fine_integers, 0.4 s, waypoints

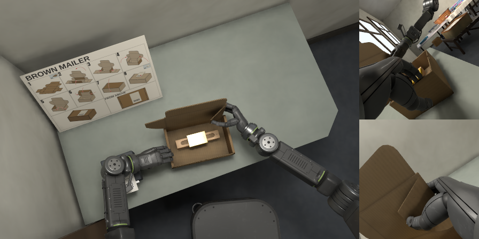R 549 132 918, 14 98 -17, 99 -14 0, 35, tips 12 14 104, 17 61 104, 4 62 104, -10 59 102, -23 61 92. L 414 320 829, 10 -44 -89, -18 88 -45, 45, tips 13 -11 105, 18 -68 105, 4 -69 105, -11 -69 102, -23 -70 91. Base. Camera 321 278 2092, 18 -2 -98, -8 -100 1
54914,13191,91798,-14484,-12588,-12183,3506,1216,1351,10432,1749,6072,10447,368,6162,10443,-1033,5898,10225,-2330,6081,9165,41424,32011,82884,-3061,29908,-7038,4463,1268,-1112,10472,1769,-6804,10544,354,-6865,10535,-1076,-6869,10247,-2280,-7006,9135,0,0,0

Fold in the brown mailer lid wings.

54945,13674,91617,-14646,-12467,-12299,1915,1399,2405,10305,1748,5401,10442,370,5541,10441,-1034,5369,10230,-2333,5881,9166,41322,32031,82030,-3121,30106,-6732,2943,1198,-1102,10471,1769,-6796,10555,366,-5325,10376,-1079,-6927,10245,-2279,-7011,9132,-6,-18,1
